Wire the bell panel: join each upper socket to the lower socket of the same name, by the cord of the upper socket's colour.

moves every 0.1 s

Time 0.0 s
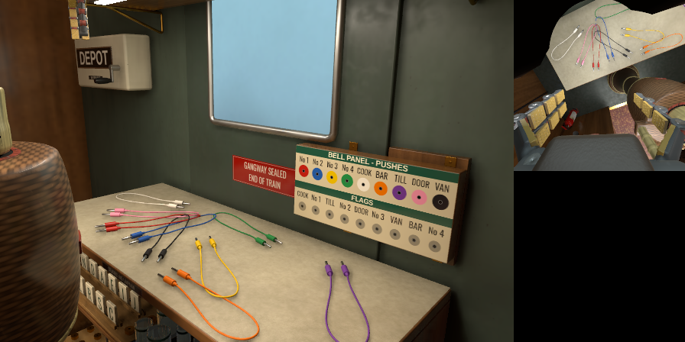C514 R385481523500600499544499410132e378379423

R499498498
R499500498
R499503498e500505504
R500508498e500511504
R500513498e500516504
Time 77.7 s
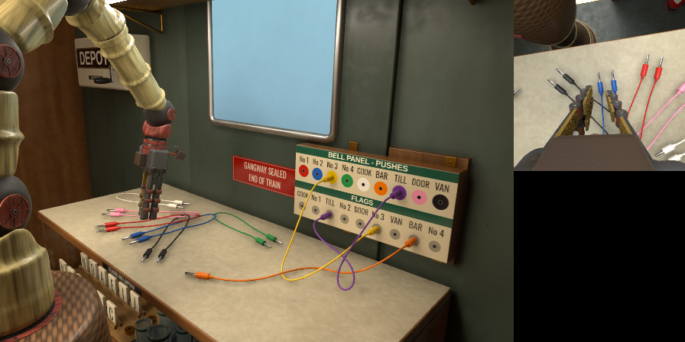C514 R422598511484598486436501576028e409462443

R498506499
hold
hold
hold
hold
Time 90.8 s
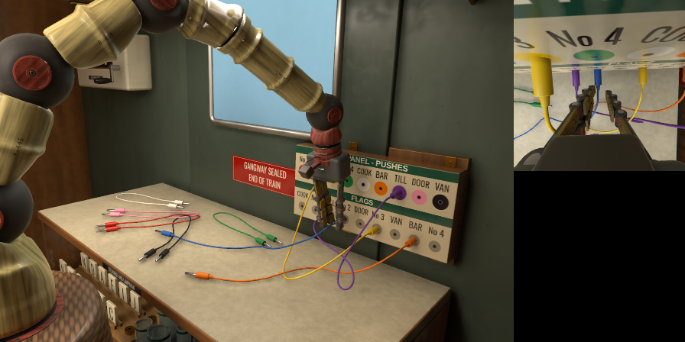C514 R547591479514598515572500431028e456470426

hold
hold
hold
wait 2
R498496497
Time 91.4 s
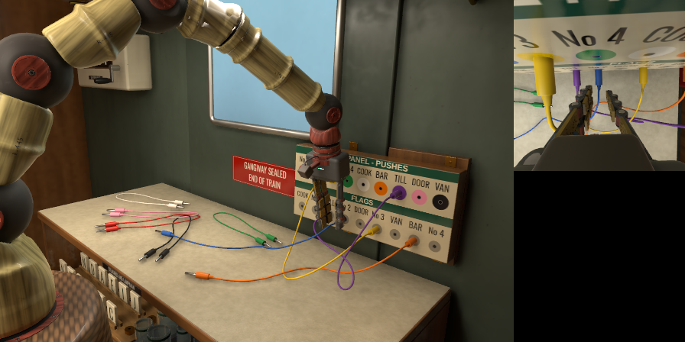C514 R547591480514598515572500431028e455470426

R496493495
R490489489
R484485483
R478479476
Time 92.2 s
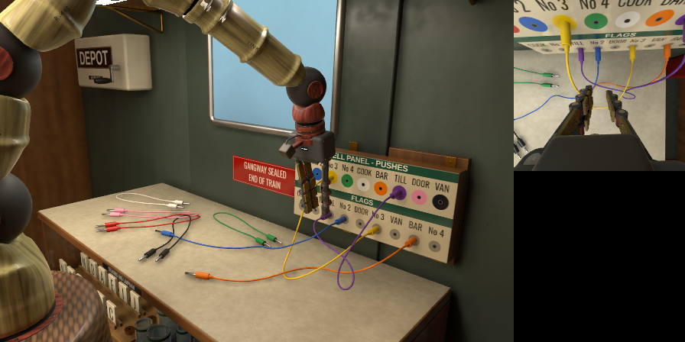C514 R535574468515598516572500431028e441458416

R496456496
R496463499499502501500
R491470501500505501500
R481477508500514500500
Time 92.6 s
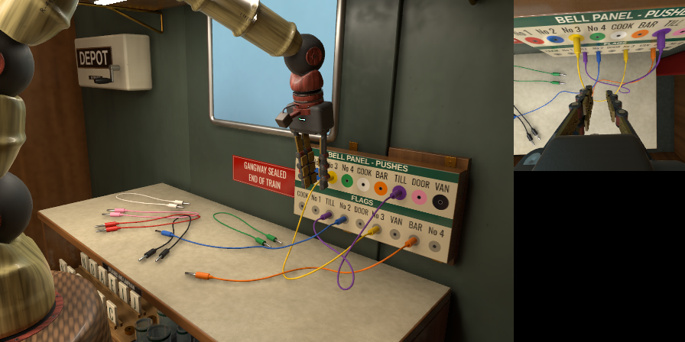C514 R534560467515598515570500428028e435454413

R472483514500522500500
R466493521500528500500
R467502525500530501500
R470511527500532501500
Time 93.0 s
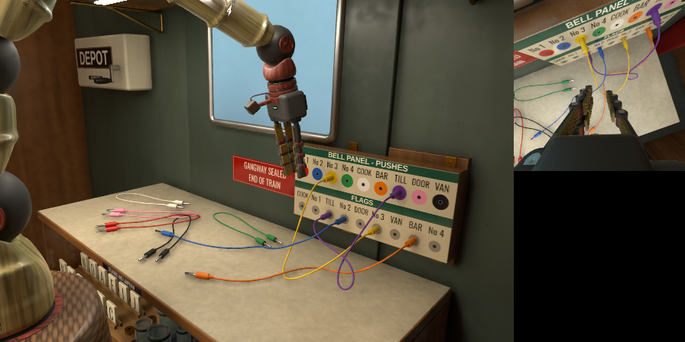C514 R521556475519598508541500409028e426451415

R474515529501532501500
R477519529501532501500
R479521530501532500500
R482524531501532500500
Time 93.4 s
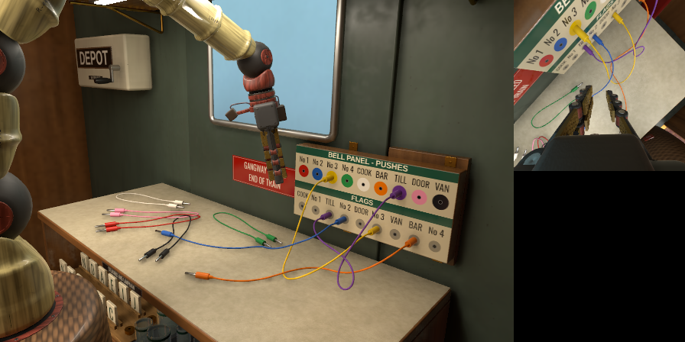C514 R512564487521598499498500400028e426453423

R484526533501532500500
R488529534501531501500
R492532535501531501500
R495535535501530500500
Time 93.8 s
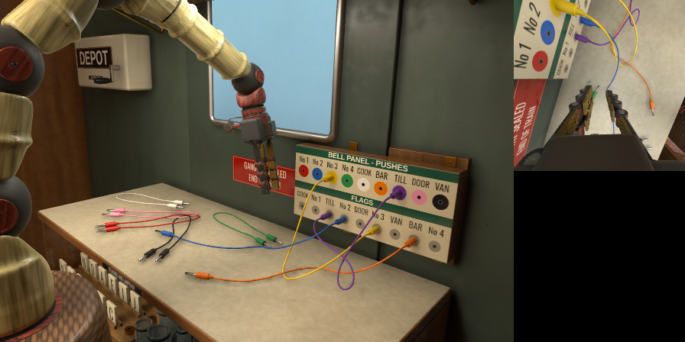C514 R507576502518598490456499410028e432461437

R498537535501528500500
R499537531501524500500
R501536525501519500500
R501529516501512500500
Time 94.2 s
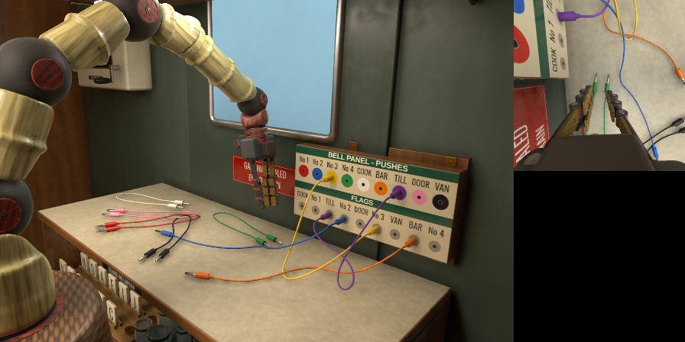C514 R507592515514598484428499431028e439474452

R502521509501507500500
R501512503
R500508500501501499500
hold
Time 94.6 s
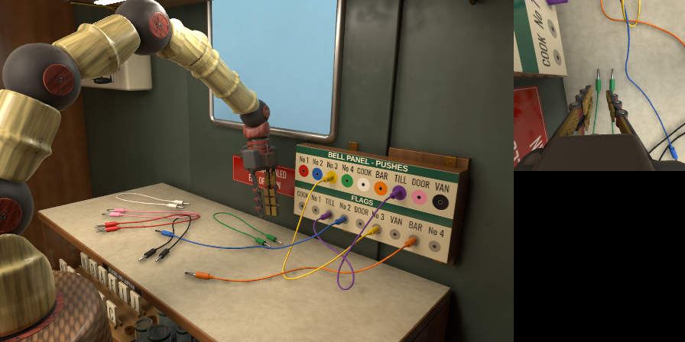C514 R507599518513598483424499436028e442478456

hold
R500498499
hold
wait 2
R501501498500499500500
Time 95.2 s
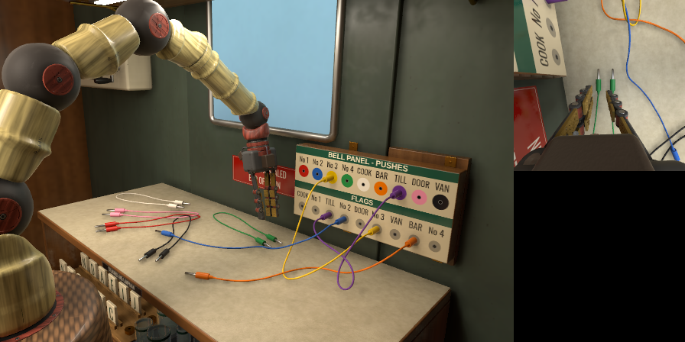C514 R507599518514598484424500435028e442479456

R503505497501497500500
R504514496501497500500
R503521496500497500500
R502526497
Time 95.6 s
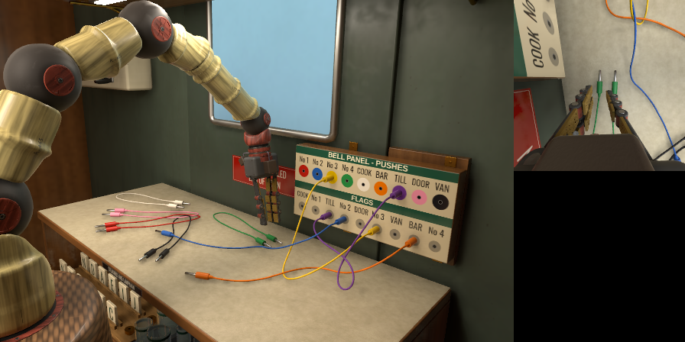C514 R509605517514598485426500433028e443481457

R501525498
R500520498501500500500
R499515498
R499508499
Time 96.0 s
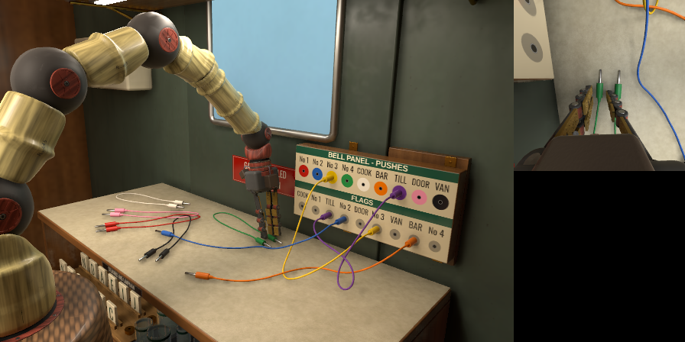C514 R509614516514598485426500432028e445485459

R499503499
hold
hold
R499501499500500500472
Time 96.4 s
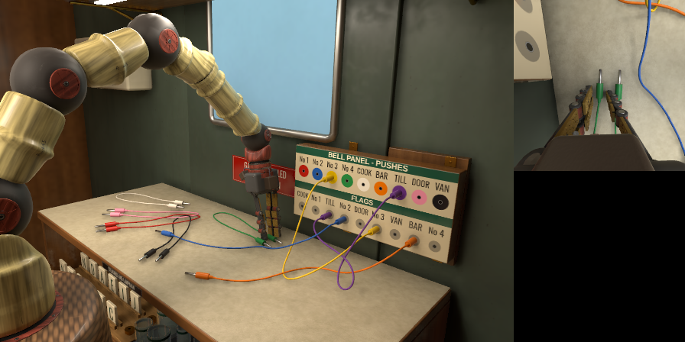C514 R509615516514598485426500432028e446485459

hold
hold
hold
hold
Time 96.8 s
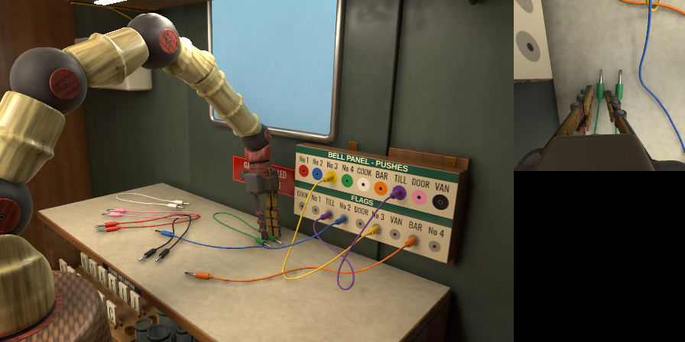C514 R509615517515598486426501432022e445485459

hold
hold
hold
hold
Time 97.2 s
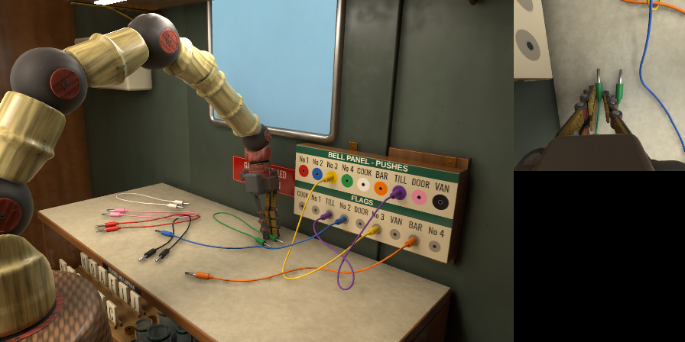C514 R509615517514598486426501432014e445485459

hold
R499491498
R499481497500499500500
R498463493501497500500
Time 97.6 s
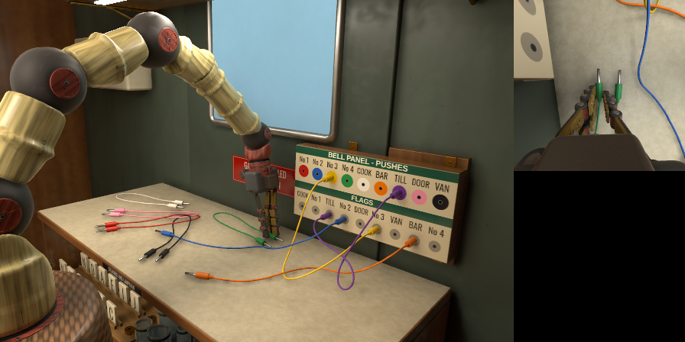C514 R509612517514598485427501432014e445484458

R495450486501495500500
R493440477500492500500
R493438469499489500500
R495441462499485500500
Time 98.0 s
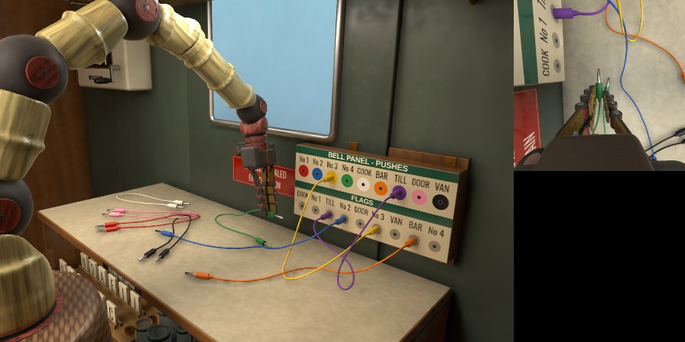C514 R507591509516598488435502424014e437470446

R499444456499483501500
R504450451499480501500
R509455448499478500500
R515462446499477500500
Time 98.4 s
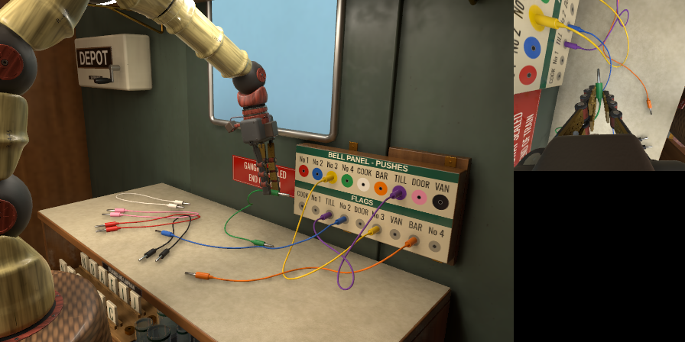C514 R508571491519598493457502410014e428457428

R520467446498476500500
R527475446498475500500
R533482447499474499500
R538489448499475499500
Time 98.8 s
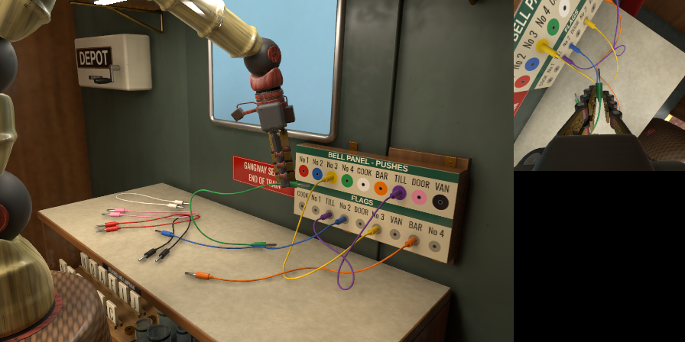C514 R519561470520598499490501400014e425451415

R541494450499475499500
R545501453499475499500
R548507455499476499500
R550512458499477499500
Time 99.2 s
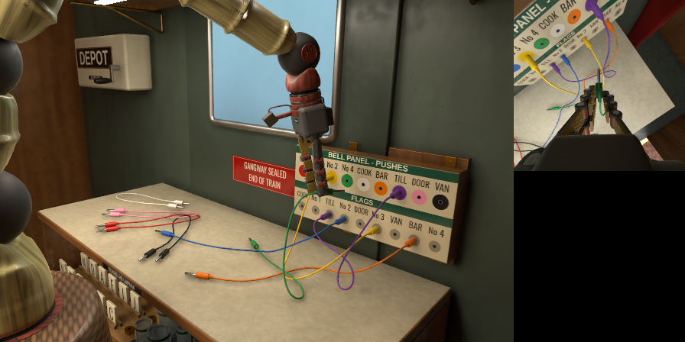C514 R536561451519598506524501403014e433453410

R551517461499477499500
R553522466499478499500
R554526470499479499500
R555530477499481498500
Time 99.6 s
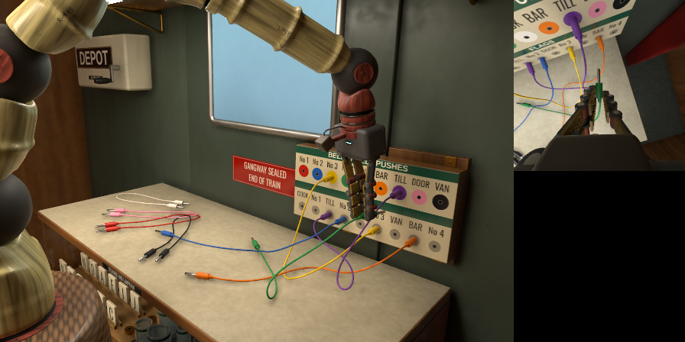C514 R558570438516598511552501415014e452462407

R553533483500482498500
R548534492500485498500
R543531500500489499500
R532525507500493499500
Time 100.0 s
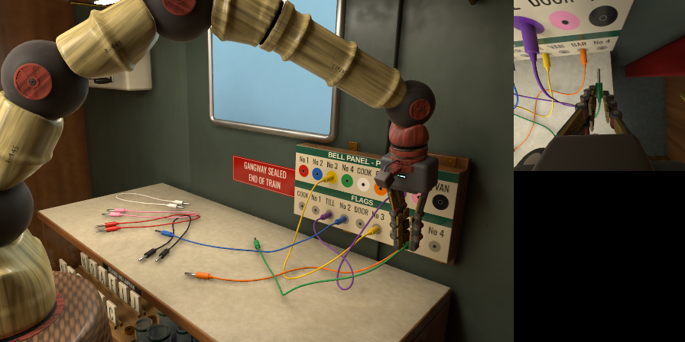C514 R578584433513598514569501428014e471477407

R522518510500496499500
R513510511500498498500
R507505509
R503502506
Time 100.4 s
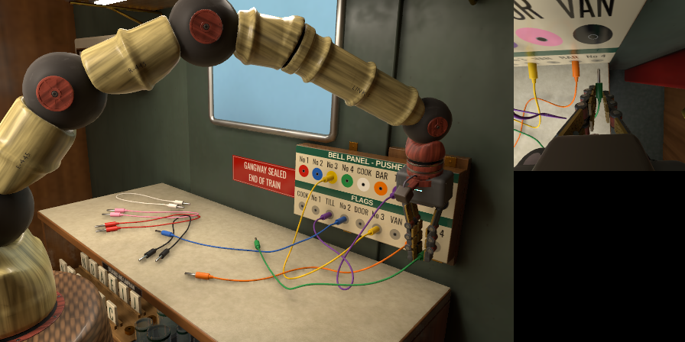C514 R585590436514598515572501431014e478484409

R501500503
hold
hold
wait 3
R498498501
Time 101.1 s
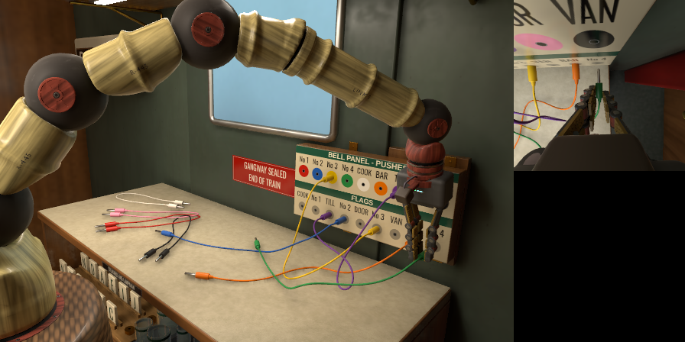C514 R586590437514598515572500430014e479485409

hold
R498498501
hold
hold
R501499503499499500500
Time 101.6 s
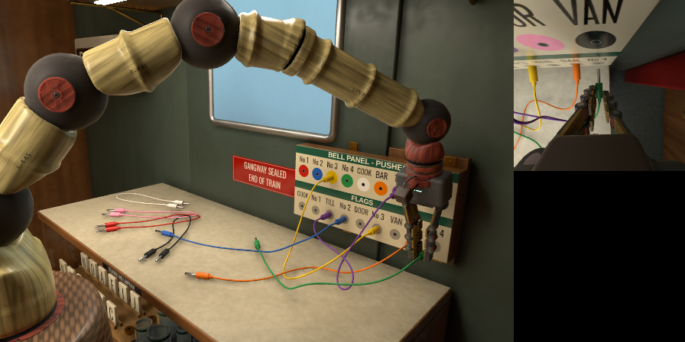C514 R586590437514598515572500430014e478485409

R503499506
R505499508
R506498507
R505497507
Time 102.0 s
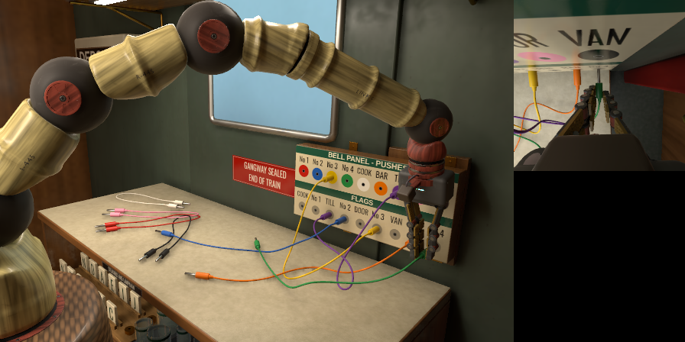C514 R588591440513598514572500431014e480487411

R506497508
R506497509
R506497509
R507497509
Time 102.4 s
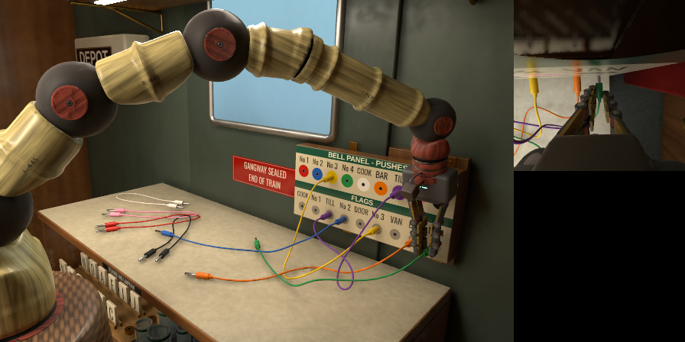C514 R591590442513598514572500431014e483490412

R507497510
R508497511
R509497512
R507498510
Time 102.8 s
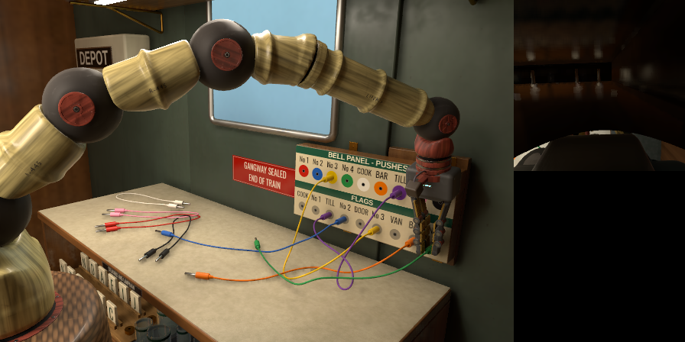C514 R593590445512598513572500431014e485493414

R505497508
hold
hold
R502498505
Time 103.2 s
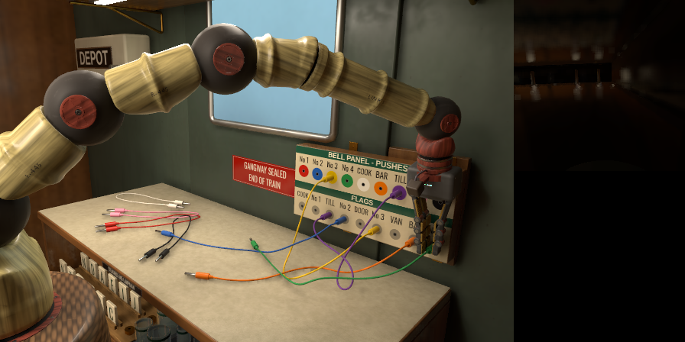C514 R593590445512599512572500431014e486495415

R500499503
R498499501
R497499501
R497499501
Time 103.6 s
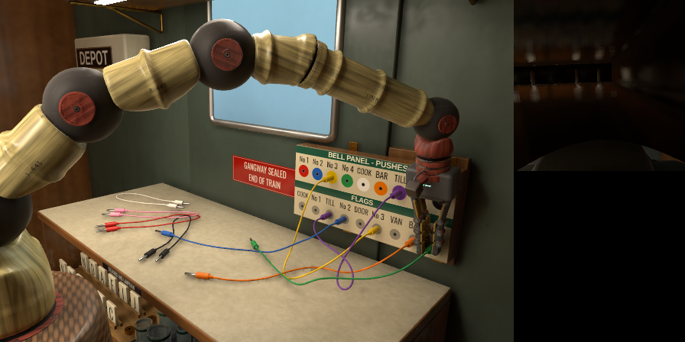C514 R593590445513598513572499431014e485493414

R497499501
hold
hold
R497499501500499500514
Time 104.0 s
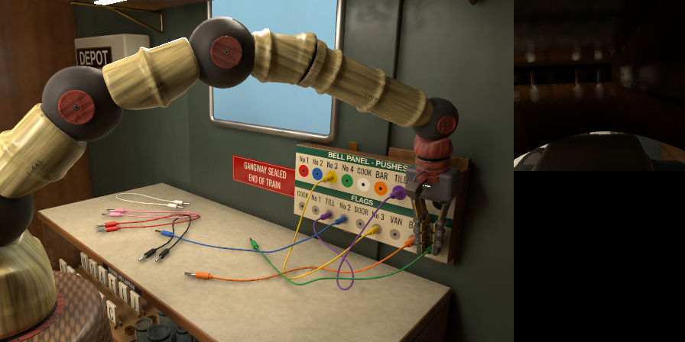C514 R593590445514598513572499431014e484492414

hold
hold
R497499500501500500500
hold
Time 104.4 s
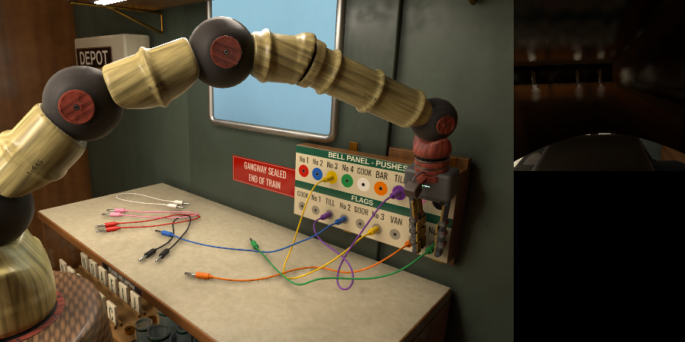C514 R593591445513598514572500431028e484492414

hold
R498495499
R497490497
R491481492
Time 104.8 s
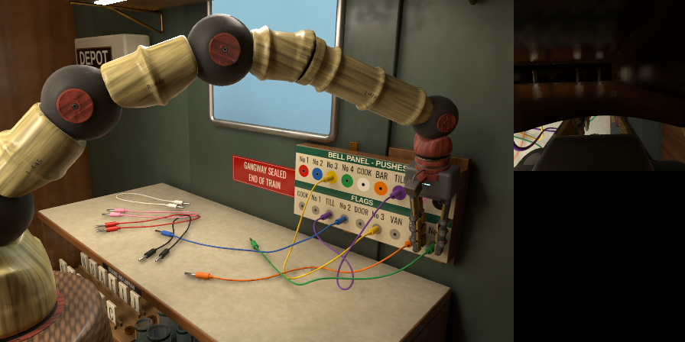C514 R592589444513598514572500431028e483491413

R483471485500500499500
R472460483500498499500
R463451484500495499500
R455449492500492500500
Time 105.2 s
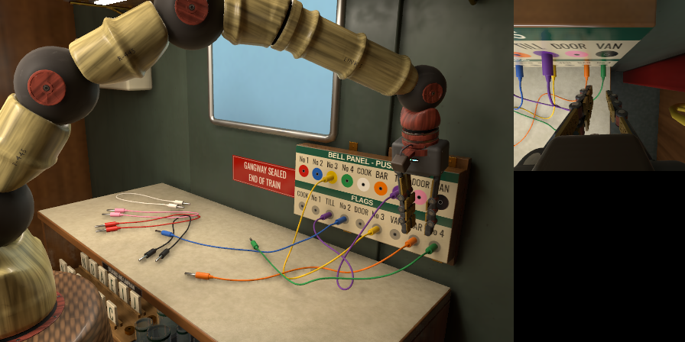C514 R581573438515598515575499434028e473477409

R450452502500489501500
R447458513500485501500
R446464522500483501500
R444472529500482501500
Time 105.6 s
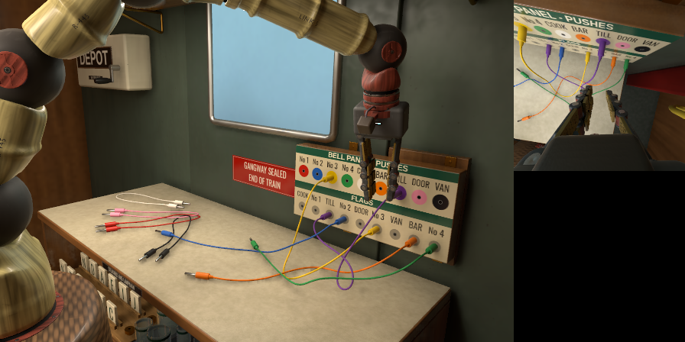C514 R560557443512598518587499450028e455462407

R443480534500481501500
R443487537500481501500
R444494540500481501500
R446501542500481501500
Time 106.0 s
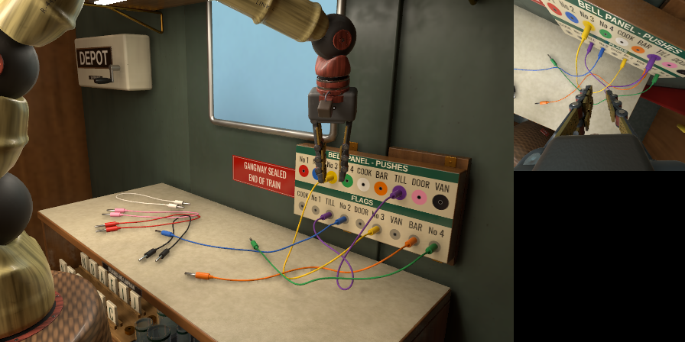C514 R538553458507598520597499474028e440455409

R448508544500481501500
R451514544500481501500
R452520545500482501500
R456526544501482501500
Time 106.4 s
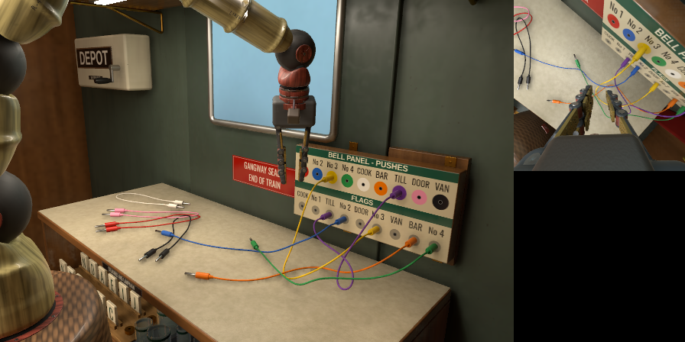C514 R519560476502598520600499499028e432453413

R459532543501483501500
R464539540501484501500
R469544538500486501500
R474548532500488501500
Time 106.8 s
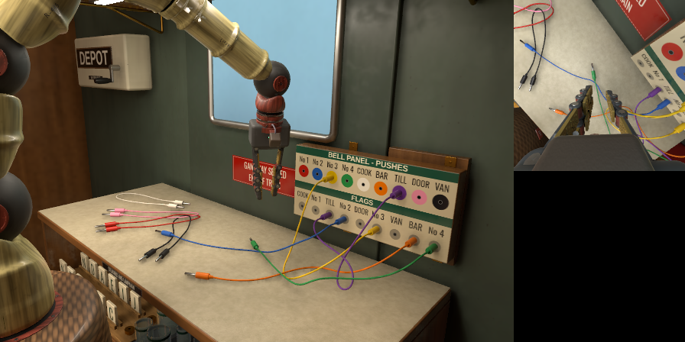C514 R505576492496598519598500520028e433456421

R481549526501491500500
R487546518501494500500
R492539510501496500500
R496531505
